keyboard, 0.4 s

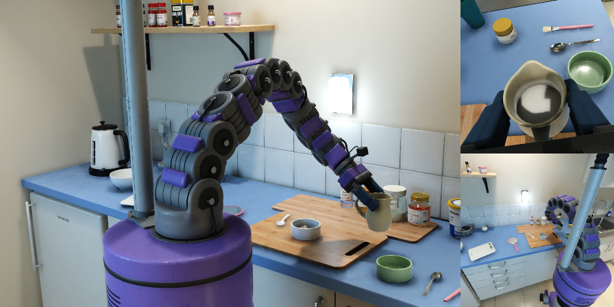R 412 539 1576, 61 64 -46, -61 1 -80, 64. Base. Camera 1613, -1 24 97, 100 3 0

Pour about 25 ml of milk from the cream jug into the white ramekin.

> a81 r4 w17 q9 x10
